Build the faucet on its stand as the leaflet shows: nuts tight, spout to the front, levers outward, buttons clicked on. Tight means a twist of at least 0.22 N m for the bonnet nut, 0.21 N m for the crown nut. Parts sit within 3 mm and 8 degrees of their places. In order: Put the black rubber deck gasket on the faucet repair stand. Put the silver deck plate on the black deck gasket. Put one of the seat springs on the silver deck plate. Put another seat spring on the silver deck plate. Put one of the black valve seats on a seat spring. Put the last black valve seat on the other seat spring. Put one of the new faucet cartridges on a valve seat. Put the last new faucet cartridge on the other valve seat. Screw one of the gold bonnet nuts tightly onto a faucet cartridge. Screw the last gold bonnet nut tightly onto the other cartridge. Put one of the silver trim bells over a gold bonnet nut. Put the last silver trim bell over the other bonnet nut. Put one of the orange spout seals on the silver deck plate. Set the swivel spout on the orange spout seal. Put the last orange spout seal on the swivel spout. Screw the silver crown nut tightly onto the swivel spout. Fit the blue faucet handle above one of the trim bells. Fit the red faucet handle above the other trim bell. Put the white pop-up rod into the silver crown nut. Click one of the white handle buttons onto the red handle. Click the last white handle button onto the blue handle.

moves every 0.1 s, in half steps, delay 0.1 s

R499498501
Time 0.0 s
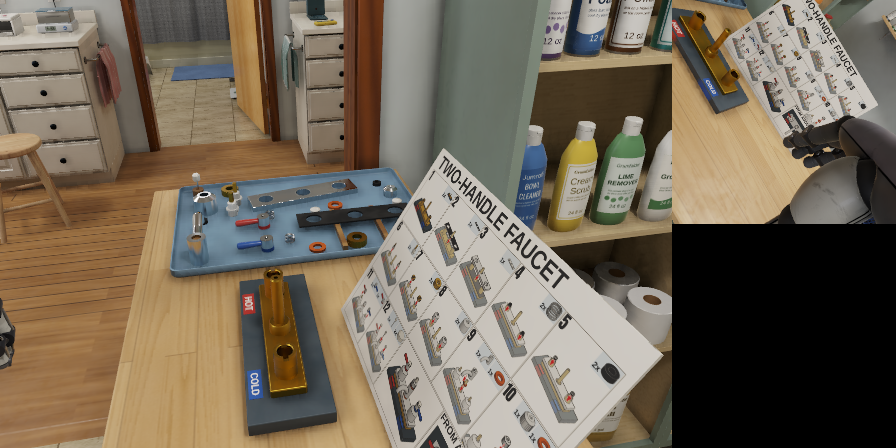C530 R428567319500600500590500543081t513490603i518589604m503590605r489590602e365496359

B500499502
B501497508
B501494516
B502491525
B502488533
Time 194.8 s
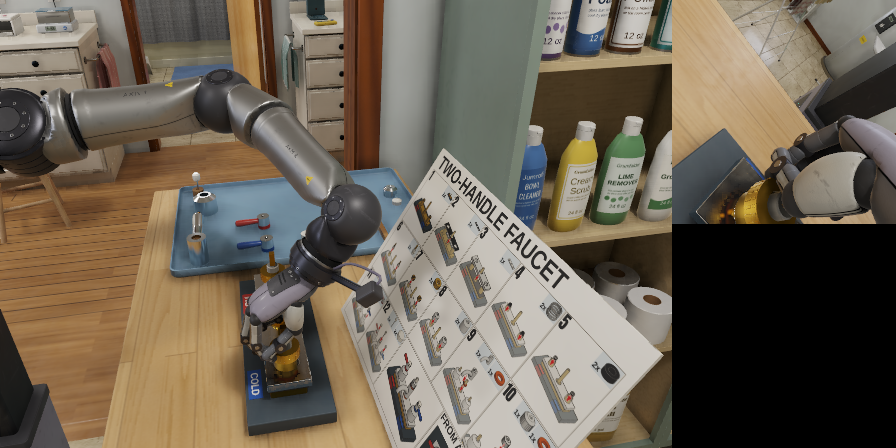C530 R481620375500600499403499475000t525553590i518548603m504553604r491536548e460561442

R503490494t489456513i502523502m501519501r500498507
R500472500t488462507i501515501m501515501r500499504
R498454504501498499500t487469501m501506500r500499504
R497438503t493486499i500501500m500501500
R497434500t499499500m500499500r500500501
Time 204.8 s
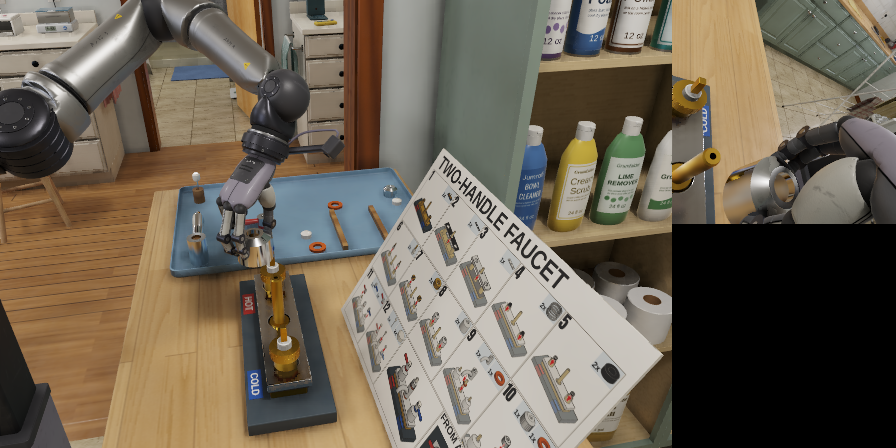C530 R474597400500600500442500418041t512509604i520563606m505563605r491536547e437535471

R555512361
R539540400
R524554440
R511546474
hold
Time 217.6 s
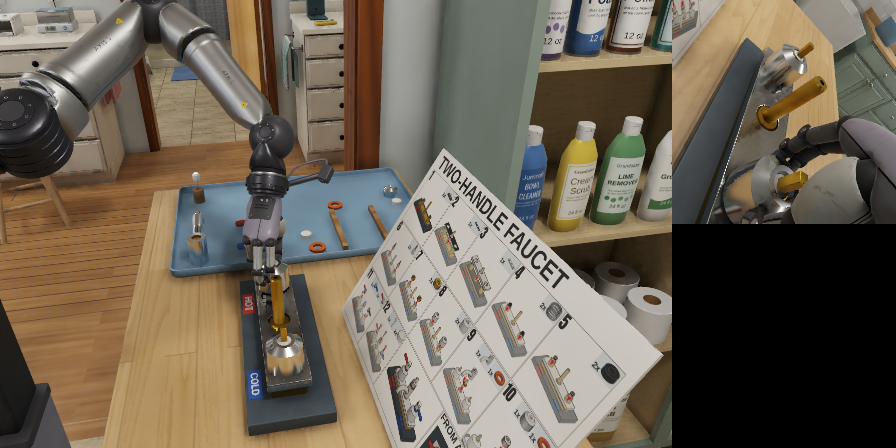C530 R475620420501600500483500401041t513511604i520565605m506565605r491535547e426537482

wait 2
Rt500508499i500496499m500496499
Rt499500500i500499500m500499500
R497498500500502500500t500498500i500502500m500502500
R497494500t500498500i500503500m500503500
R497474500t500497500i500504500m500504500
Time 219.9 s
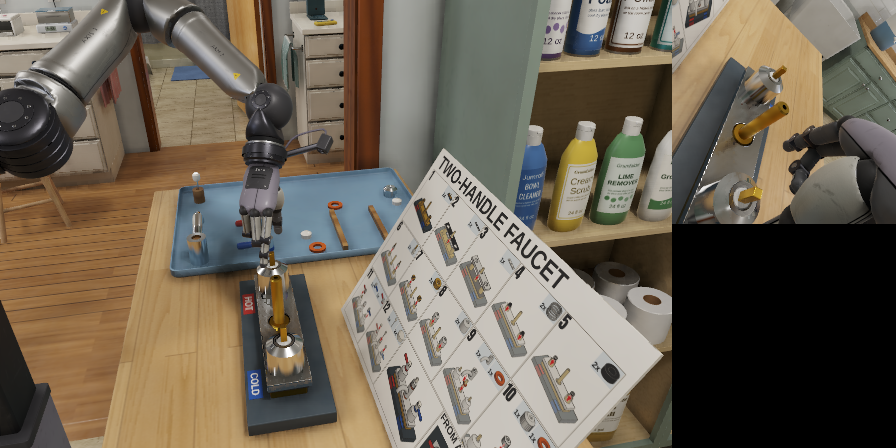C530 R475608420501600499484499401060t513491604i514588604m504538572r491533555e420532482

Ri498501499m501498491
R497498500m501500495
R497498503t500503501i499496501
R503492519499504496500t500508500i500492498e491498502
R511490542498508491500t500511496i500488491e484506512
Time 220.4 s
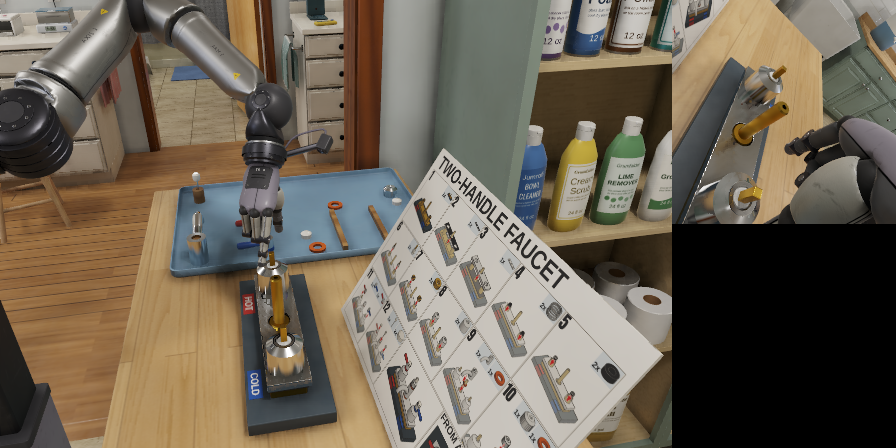C530 R475607420502600499483499401054t513493604i513583606m505537562r491533555e420532482

R523504576498516483500t500512491i500490489e476526527
R533524608494522476500t500511487i500491488e473552541
R539544632493526471500t500510490i500497494
R543556645490528468500t499505494i500496496
R544562649490528468500t500503498i500498499
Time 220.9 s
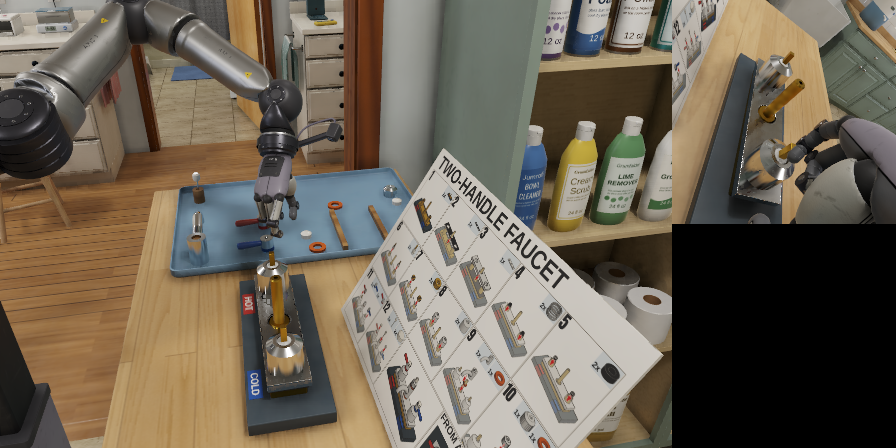C530 R482612439516599494470499405030t513510591i513569592m505537562r491533555e415541489

R543566645490528468500i500497499
R536580629490526471500i500499500
R529594606491522476500
R519598572
R511586539498508491500
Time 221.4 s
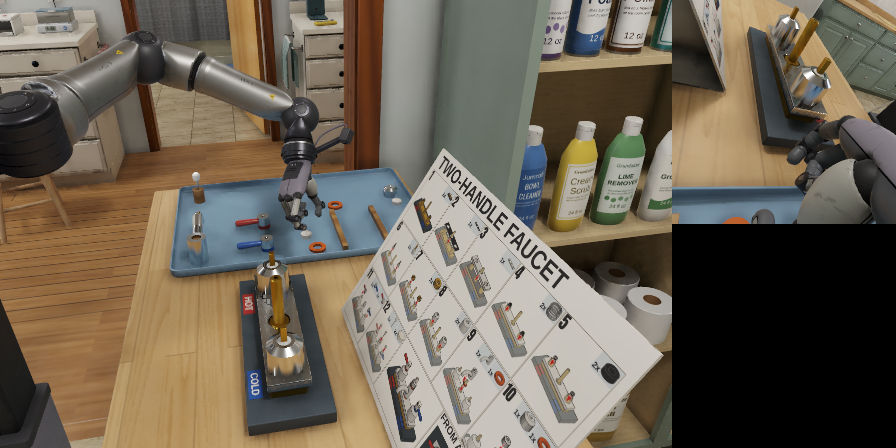C530 R489627463532593483455499411028t513511591i513567591m505537562r491533555e415560494

R504558516
hold
hold
hold
hold
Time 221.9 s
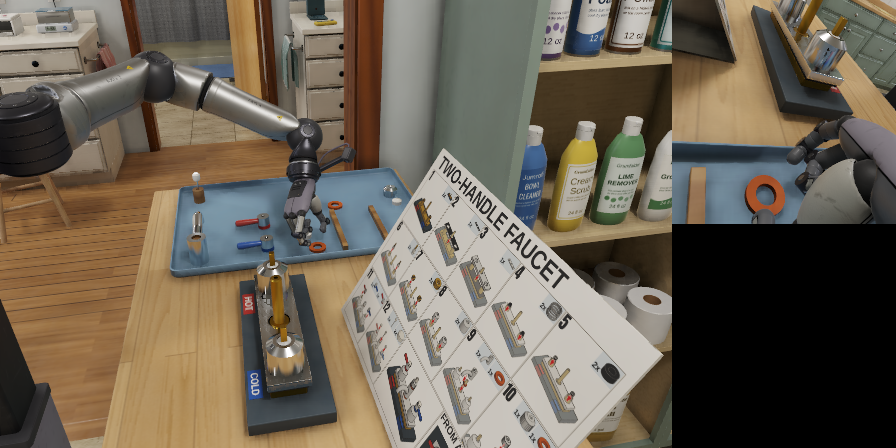C530 R490635465533593483454500411028t513511591i513567591m505537562r491533555e417565494

hold
R500510500
R500520500
R500528500
R499528499
R499520499
hold
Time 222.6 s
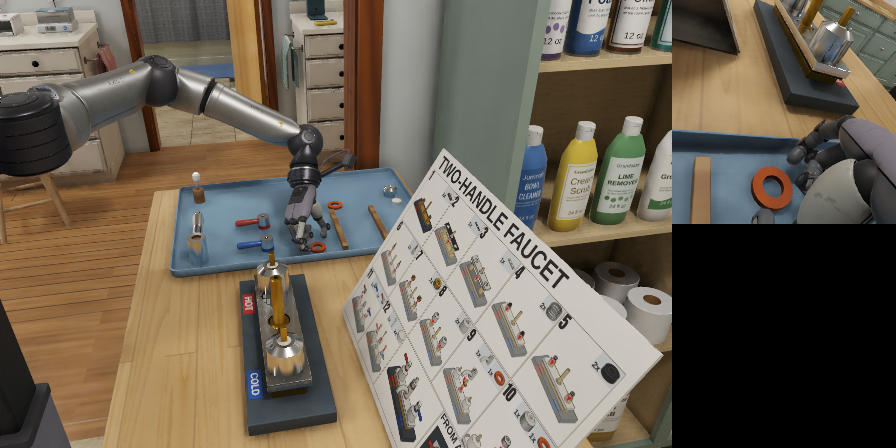C530 R490639465533593483454500411028t513511591i513567591m505537562r491533555e418568493

R499504499
hold
Rt499500500
hold
Rt500504500i501496500
Rt500506500i500495500
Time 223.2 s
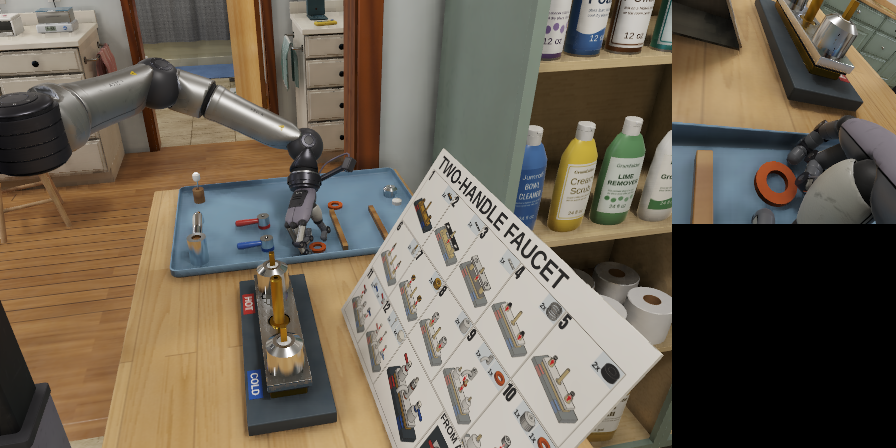C530 R490639465533593483454500411027t513512591i513566591m505537562r491533555e418568493

hold
Ri500495500
Ri501495500
Ri501495500
Rt499496500i500495500
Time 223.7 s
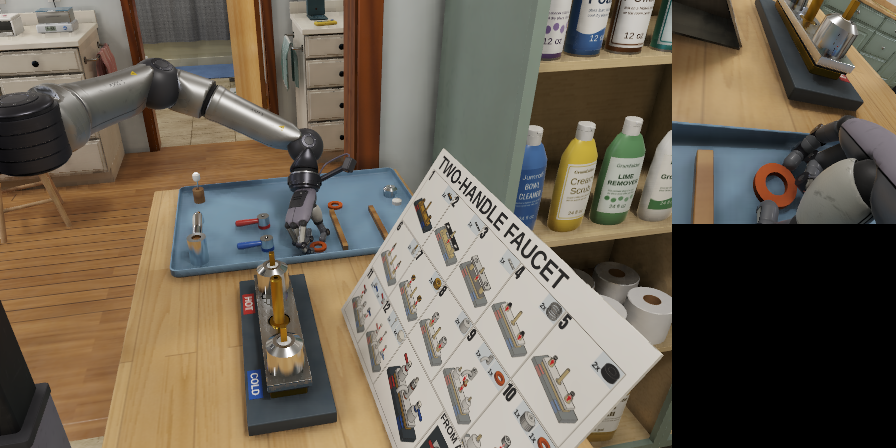C530 R490640465533593483454500411018t514517590i514559591m505537562r491533555e418568493

Rt500499500i500499500
Rt500502499i500498499m500500499r500500499
Rt500505499i500498499m500500497r500500497
R499496499i501496499
R499482499m500500497
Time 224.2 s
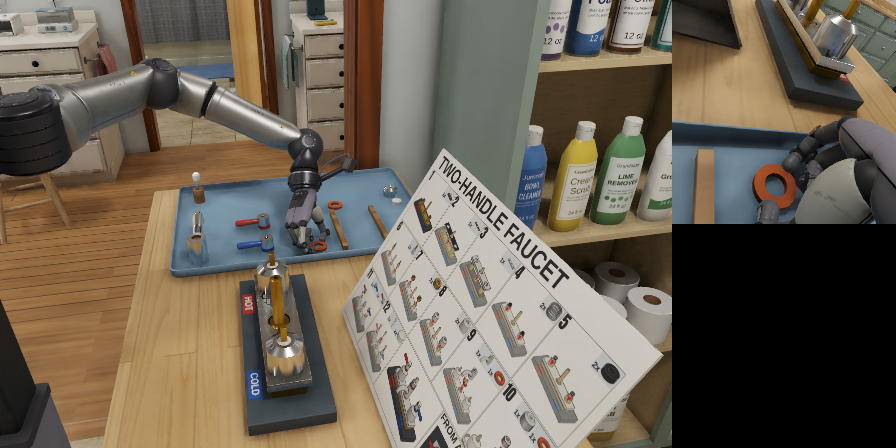C530 R490640465533593483454500411016t514518590i514557591m505537560r491534553e418568493

R497464497i501495499m500500497r500500498
R497428494t500501500i500496499r500500498
R494400484m500500498r500501498
R487390447
R480398404
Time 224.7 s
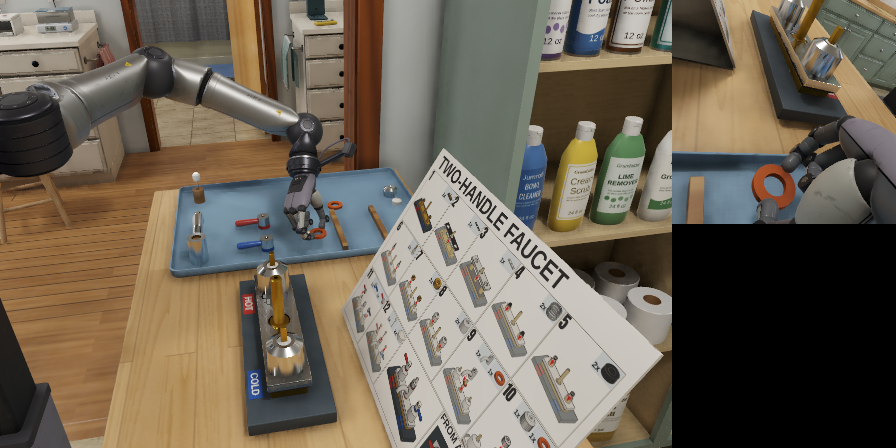C530 R490627463533593483454500411016t514518591i514557592m505537556r491534550e415560494

R474414367
R470428346499500499500
R468438337
R467442333
R465444331t500502499i501496498
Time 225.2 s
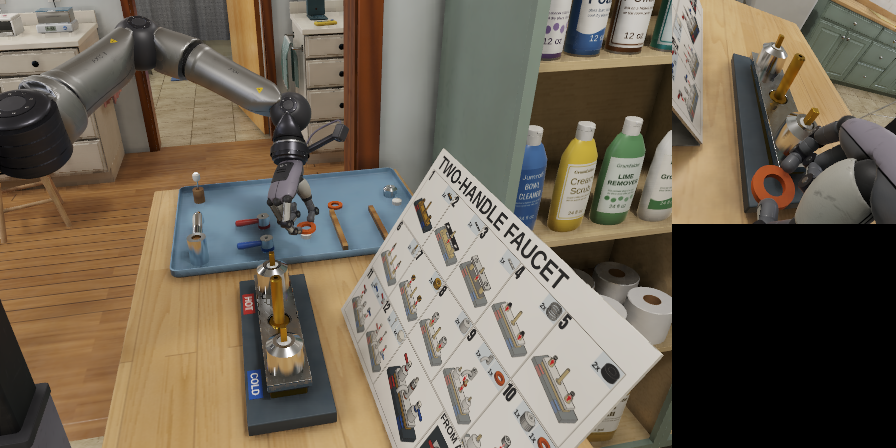C530 R486613436533593483454500411016t514518591i514557592m505537556r491534550e415548492

R465446331i501495498m500500499r500501499
R465446337
R468454346m500500498
R473480378r500500499
R481508414t499503498
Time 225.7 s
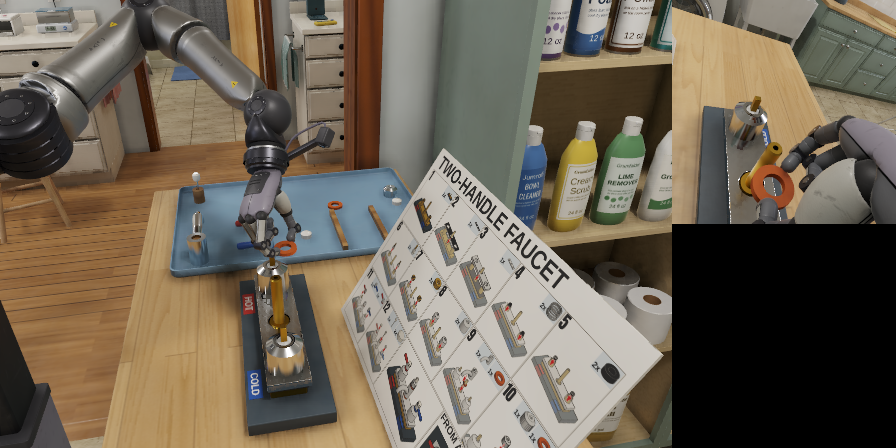C530 R480604405533593483454500411016t514518591i514557592m505537555r491535549e424539484

R487520453
Rt499501499i500497499
Rm500500501r500500501
Rm500500502
Rr500500502
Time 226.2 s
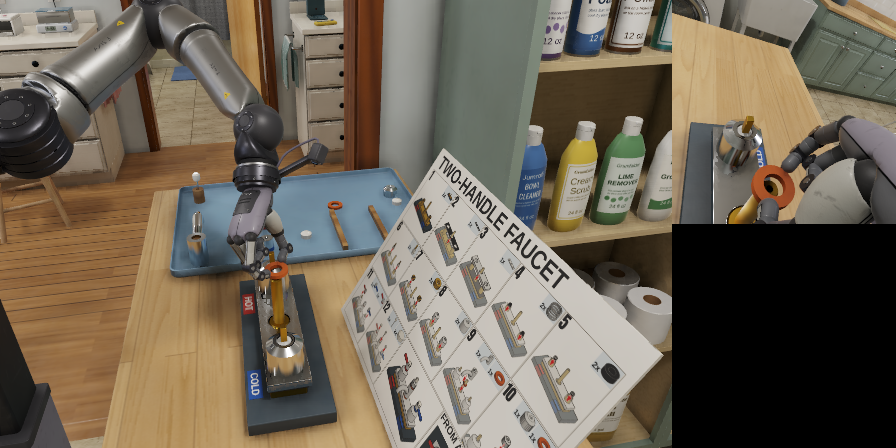C530 R479606400533593483454500411016t514518591i514557592m505537555r491535549e428538481

Rm500500502
hold
R499502499493500501500
R497506497487500501500
R497508497487500501500
R497510497
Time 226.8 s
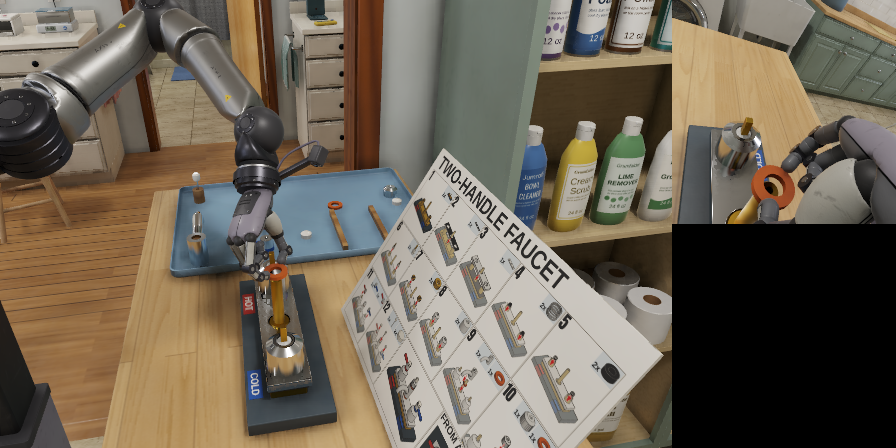C530 R479607399533592478454496411016t514518591i514557592m505537557r491535550e428541483

R499510499
R499514499
R499526499
R497538500
R497552500
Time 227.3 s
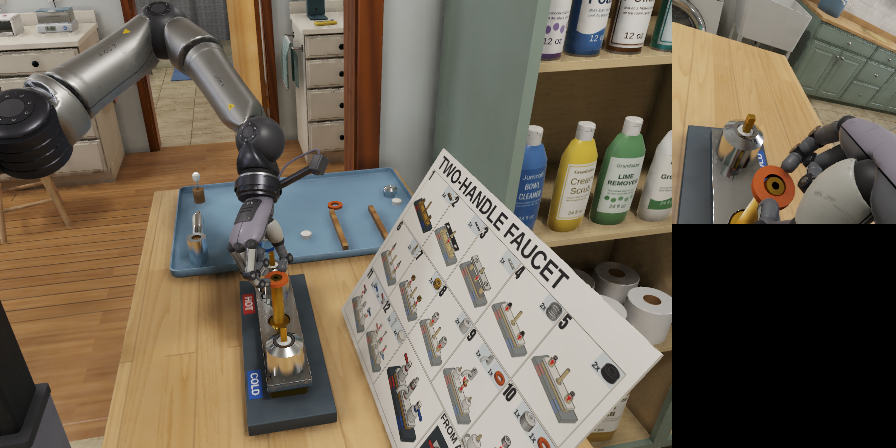C530 R479612399533592477454494411016t514518591i514557592m505537557r491535550e429544483

R497562500
R497566500
R499566501
R499558501
R497548500
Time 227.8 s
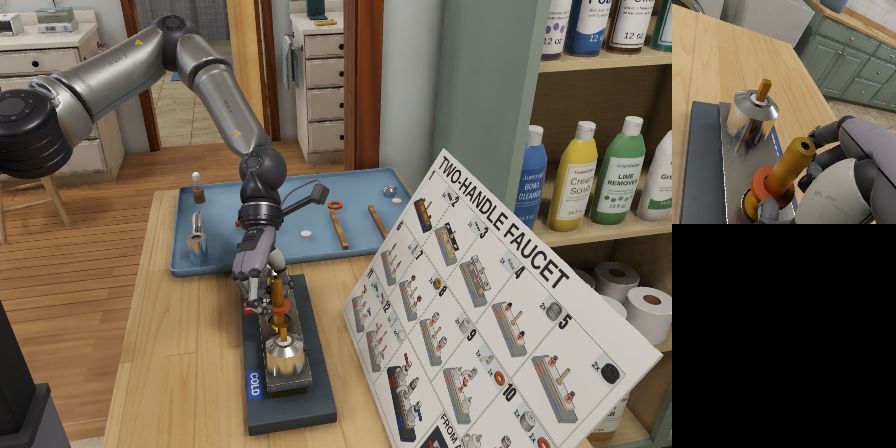C530 R479624399533592477454494411016t514518591i514557592m505537557r491535550e433549482

R497530500
hold
hold
hold
hold
Ri500498500
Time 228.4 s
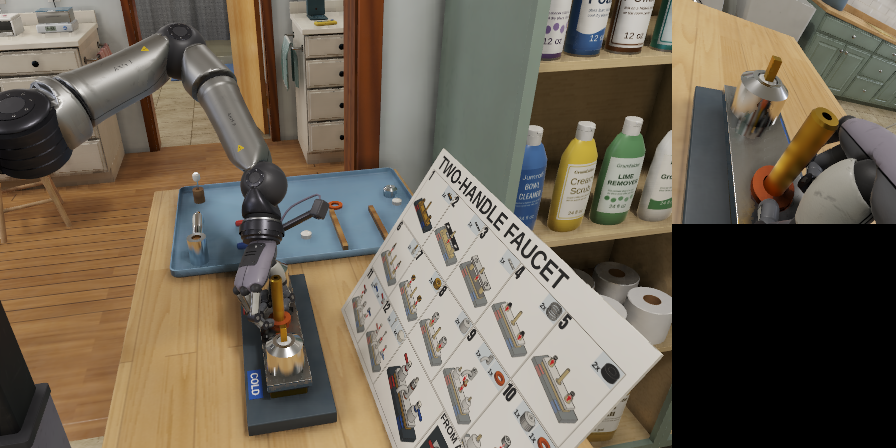C530 R479627399533592477454494411016t514518591i514557592m505537557r491535550e434551482

Rt500501500i500500501
R500500500500502500500t500498500i500502500
R500498500t500497500i500503500
R499478499t499495500i499505500
R497450500500498500500t499494500i499508500m500500501r500500501
R497412500t499497500m500500503r500499503
R496388501t500499500m500500504r500499504
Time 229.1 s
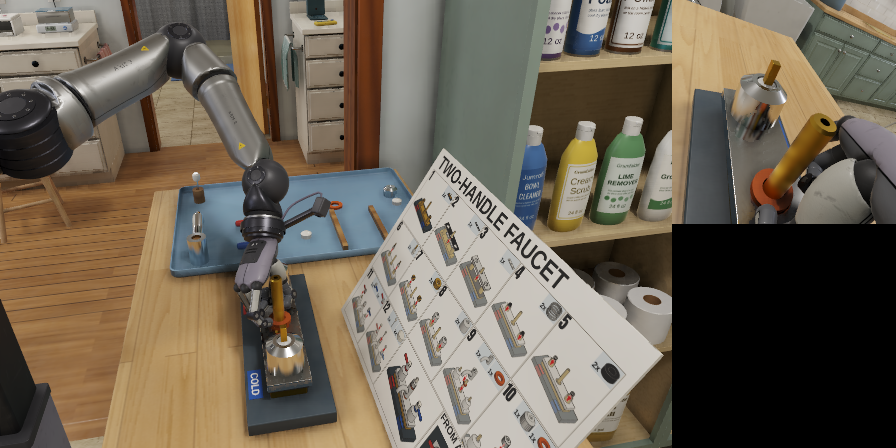C530 R479623399533592477454494412025t513513591i513564592m505537557r491535551e432549482

R497386500m500500504
R497402500
R497434500r500500501
hold
R497484500
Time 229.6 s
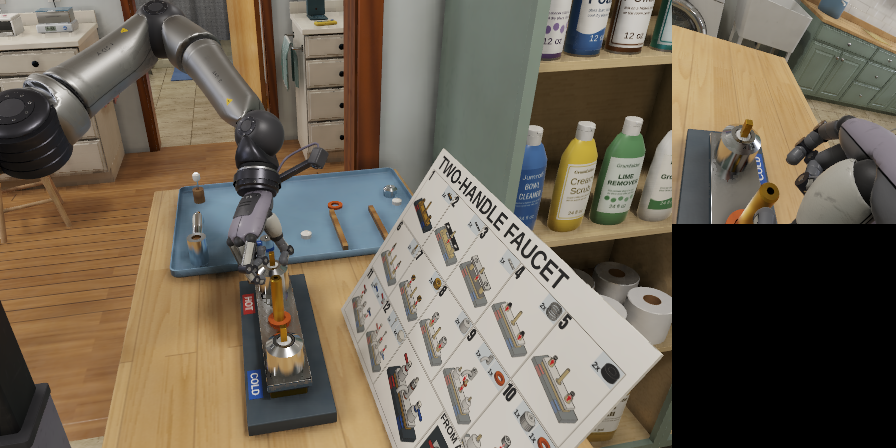C530 R479605399533592477454494411026t513513591i513566592m505537562r491534555e427542484

hold
hold
hold
hold
Rt501499503i500502504m500500504
Rt501493510i501510511m499503519
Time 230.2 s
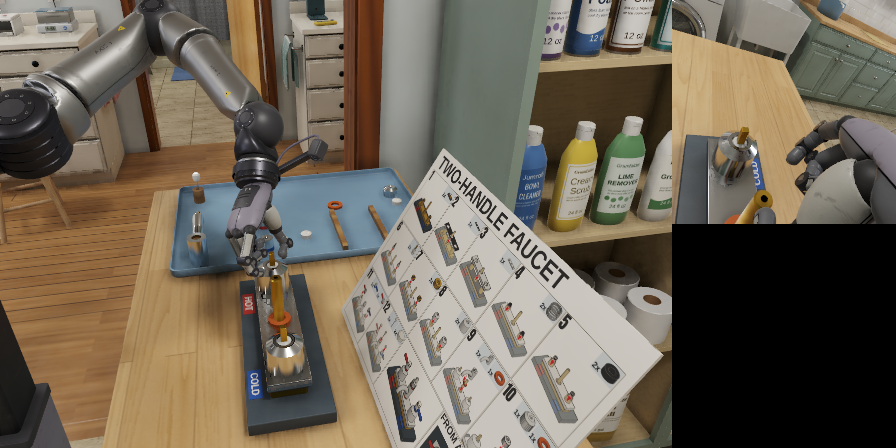C530 R479604399533592477454494411027t513512591i513567593m505537563r491534555e427542484

Rt501485512i502518512m499522536
Rt501480509i504518508m500544538
Rt500484504i505509503m501548524
Rt499491500i505504500m501534508
Rt498497499m501516500
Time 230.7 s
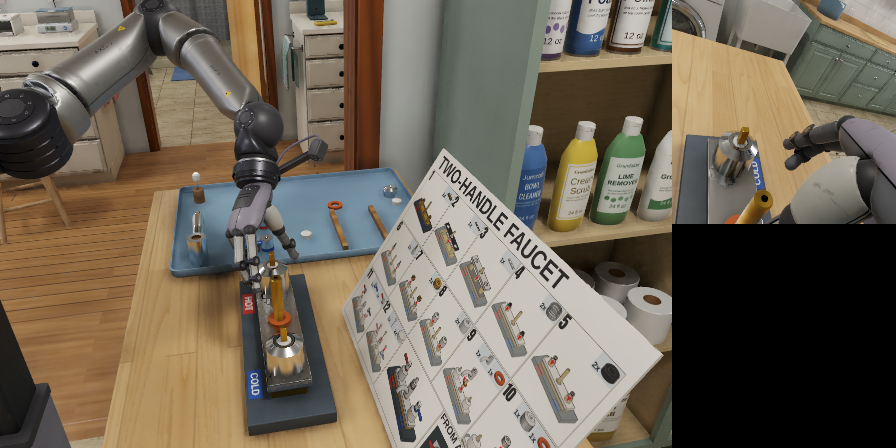C530 R479604399533592477454494411081t514491604i518588605m505584606r491534555e427542484

hold
Rt499503501i501498501m500500499
R490492512501508501500t500513501i500490500m500490499
R477484529504520504500t500516501i500489500m500488500
R458488560508540509500i500490499m500488500
